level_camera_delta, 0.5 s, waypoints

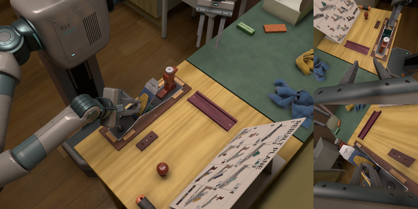R -102 883 580, 51 71 49, -14 63 -77, 26. L 174 766 779, -14 86 -48, -96 0 27, 58. Base. Camera 959, -2 83 55, 100 3 0

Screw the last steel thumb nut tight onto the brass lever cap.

R502499500571598567474 L500500500 B500500500
